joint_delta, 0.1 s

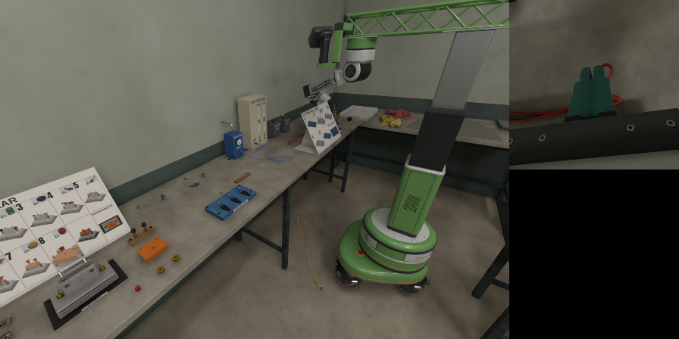R joints 17 67 93 64 -39 -76 90, 773 -451 925, 51 -1 -86, -2 -100 0, 3. Torso joints 577. Base. Camera -27 1351 1504, 55 -68 -48, -79 -61 -5

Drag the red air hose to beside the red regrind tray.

R556475487410522542504497
